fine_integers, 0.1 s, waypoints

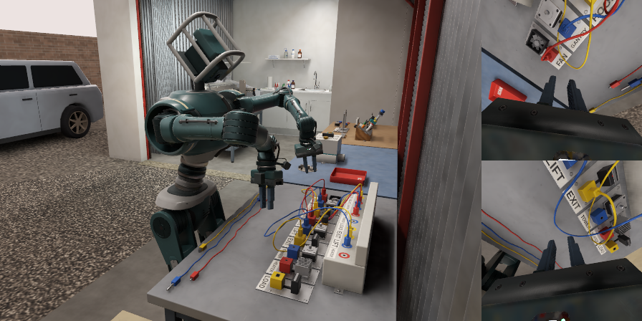R 334 -86 130, 11 -19 -98, 91 -38 18, 24. L 391 309 152, 11 20 -97, -90 -40 -18, 24. Base. Camera 695 -1114 603, -39 88 -28, 91 41 1
33374,-8603,12986,24423,15997,-211,2375,39102,30942,15246,-24543,15746,236,2375,0,0,0

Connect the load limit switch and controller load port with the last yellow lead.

32153,-9760,12622,23697,16152,-1299,2375,37193,31586,14539,-23896,15938,1319,2375,-69,4,-3
